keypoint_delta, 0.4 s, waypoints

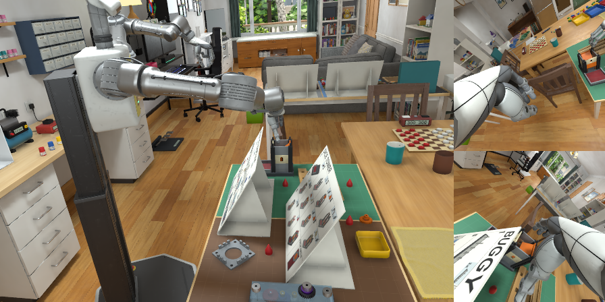R 169 538 1352, 12 99 5, 11 -6 99, 104, tips 7 -25 126, 25 130 124, 6 128 126, -11 129 121. L -134 280 1762, 0 100 0, -98 0 -18, 12, tips 16 -37 134, 26 -65 136, 7 -65 135, -11 -44 71. Base. Camera 769, -3 40 91, 100 8 0

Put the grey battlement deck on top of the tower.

R463425412511497498476503499t501508504i500490508m500492506r500491506 L500500499495500500504499502t500500500m500500500r500500500 B500500500
